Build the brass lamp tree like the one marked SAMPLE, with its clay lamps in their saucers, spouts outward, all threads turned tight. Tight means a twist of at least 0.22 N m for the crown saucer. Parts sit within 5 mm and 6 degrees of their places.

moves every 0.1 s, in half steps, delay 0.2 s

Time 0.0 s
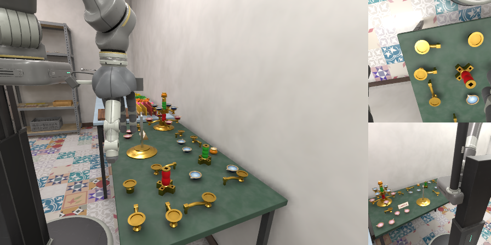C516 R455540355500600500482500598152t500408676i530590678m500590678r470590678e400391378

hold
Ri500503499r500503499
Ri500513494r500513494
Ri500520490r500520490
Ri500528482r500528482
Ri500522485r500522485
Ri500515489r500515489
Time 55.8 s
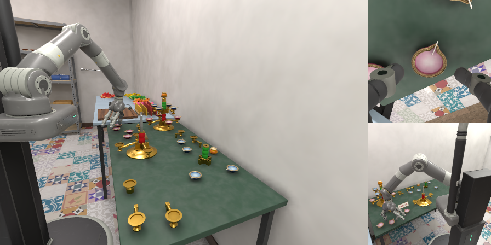C516 R377597562486599499483497401067t500454676i530624657m500544678r470625657e360461495

R500512500
hold
hold
hold
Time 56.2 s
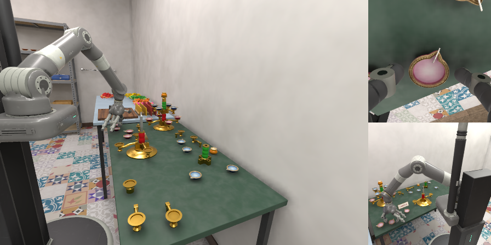C516 R377603562486599500484498401067t500454676i530624657m500544678r470625657e360464497

Rt500504500m500496500
Rt500512500m500488500
Rt500503499i500499501m500495499r500499501
Rt500502500i500501500m500498500r500500499
Rt500505500m500496500r500500499
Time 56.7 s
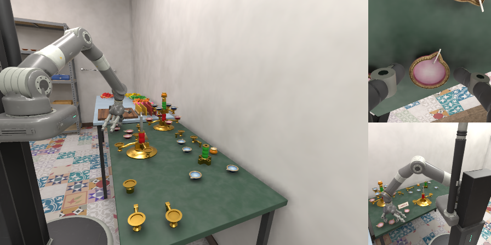C516 R377603562486599500484498401061t500456676i530624657m500541678r470625657e360464497

Rt500504500i500499501m500495500r500499500
Rt500503500i500500499m500497500r500501499
Ri500499500m500498500r500501500
Rt500504499i500497503m500493498r500499501
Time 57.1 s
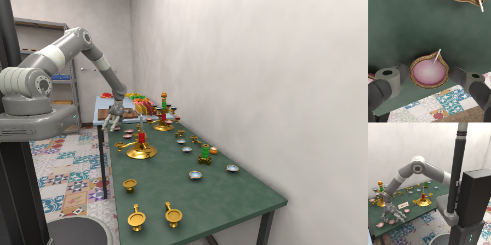C516 R377603562486599500484498401051t500461676i530625657m500536678r470624657e360464497

Rt500507498i500495504m500489497r500494505
R498496499i500492506r500493506
R500480500t500507499i500492506r500492506
R504462497500496500500i500492506m500490498r500492506
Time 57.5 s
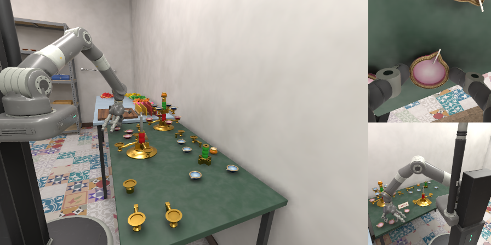C516 R377603562486599500484498401050t500462676i530622659m500535678r470622658e360464497

R519454480500480500500i500492505r500492506
R533456461500462500500i500492505r500492505
R546454449500444500500i500492505r500492505
R550456445500434500500i500492504r500492505
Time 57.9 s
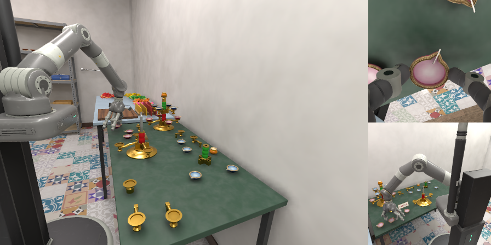C516 R378596560486599499490498400049t500462676i530612667m500535678r470613665e361460494

R550460445499428502500i500492504r500492505
R550464445497426501500i500493504r500492504e540470464
R548470446498426499500r500492504
R546474445500426500500i500496503r500493504
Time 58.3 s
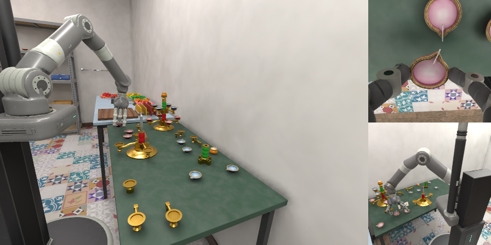C516 R389587549488599494537499407049t500462676i530602672m500535678r470604671e368451486

R546480445497426501500i500495502
R547484447497424501500
R547490447497424501500
R549494444498426499500
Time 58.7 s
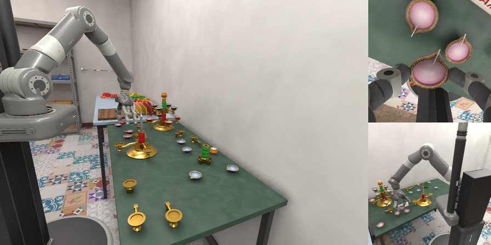C516 R399581536493599488582498442049t500462676i530597675m500535678r470596676e375445478

R549498442500426500500
R552500441500426500500
R553502439497426501500
R554504438496430498500
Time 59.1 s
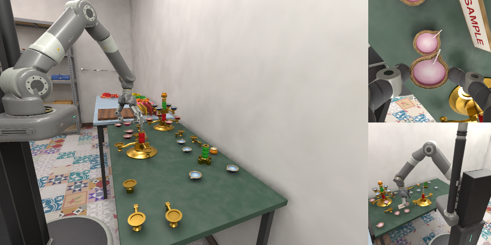C516 R410580524501599486600498497049t500462676i530594676m500535678r470595677e380441471

R551508439498436499500
R548510441498446499500
R538510452498462499500
R525508468498476499500
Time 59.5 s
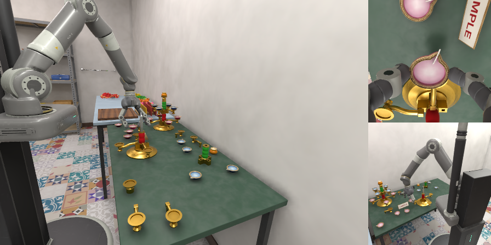C516 R422581511509599488588498548049t500462676i530594676m500535678r470595677e386437463

R513504484500488500500
R504500496500496500500
hold
hold
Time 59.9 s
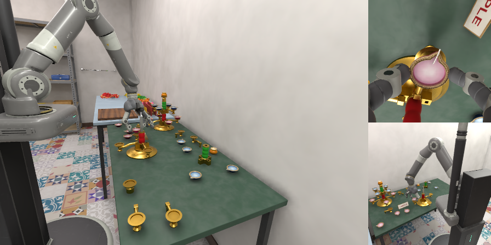C516 R428583504511599489575498566049t500462676i530594676m500535678r470595677e389436459

R500508500
R500518500
R500518500
R500514500
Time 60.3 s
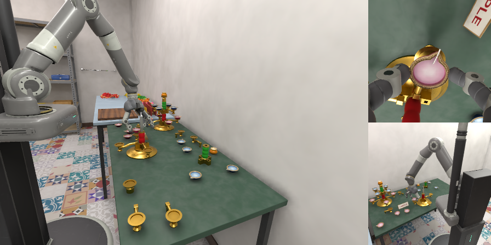C516 R428583504512599489575498566049t500462676i530594676m500535678r470595677e389437459

R499510497
R500506500502500501500
R500502500
hold
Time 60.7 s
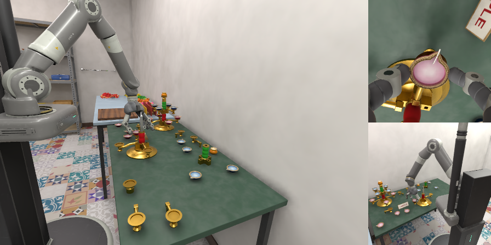C516 R428587503512599489575499566049t500462676i530594676m500535678r470595677e390438461

hold
hold
R500500500t500504499m500495499
Rt500501500m500499500
Rt500498500m500502500
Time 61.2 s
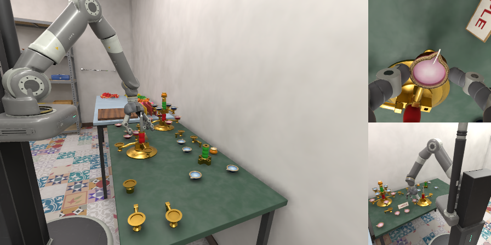C516 R428587503511599490575498566049t500462676i530594676m500535678r470595677e390438461

Rt500497500m500503500
Rt500496500m500503500
Rt500492500i500509496m500507500r500509496
Ri500519490r500517491
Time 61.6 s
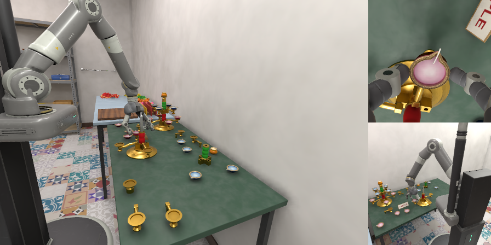C516 R428587503511599490575498566053t500461676i530594676m500537678r470595677e390438461

Rt500495500i500518490r500521487
Ri500516490r500517488
Ri500513491r500514489
Ri500510492r500509492
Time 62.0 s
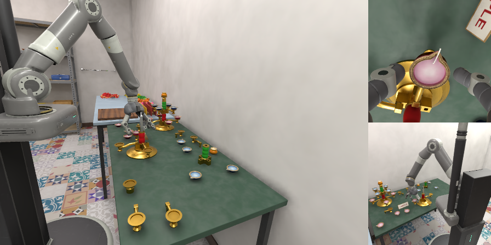C516 R428587503511599490575498566065t500454676i530609669m500543678r470609669e390438461

Ri500507494r500506495
R500498500i500504496r500503497
hold
R500482500
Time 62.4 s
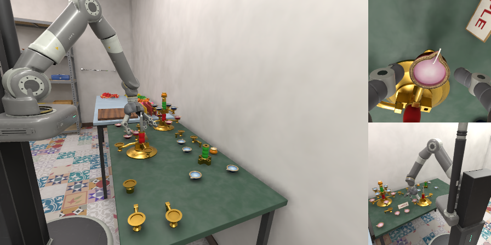C516 R428587503511599490575498566066t500454676i530621659m500544678r470623659e390438461

R500458500
R487456512502492501500
R469478536504476504500r500501500
R451500561506458510500
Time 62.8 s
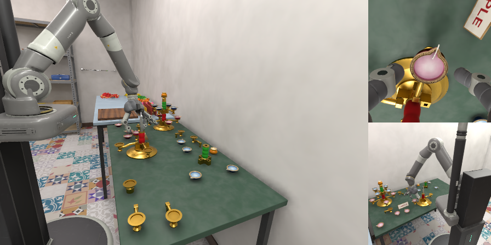C516 R428582504511599490575498566067t500454676i530624657m500544678r470624657e389436459

R442512574507442513500
R442518578509432513500
R449522579508428515500
R460526583505428516500
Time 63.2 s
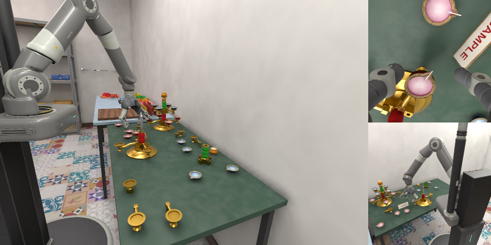C516 R419581515507600497552499585067t500454676i530624657m500544678r470625657e389436458

R471530588504428515500
R477532589501432516500
R480532588499440515500
R484528575501454512500
